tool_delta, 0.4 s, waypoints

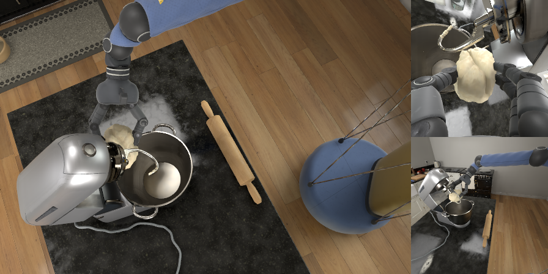R -283 917 330, -12 64 -76, -92 -36 -16, 65, tips 0 -50 177, 15 37 178, -15 38 178. Camera 1186, -3 94 34, 100 4 0

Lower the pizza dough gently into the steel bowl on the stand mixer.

R509466537500500500486t500503500i500498500m500498500
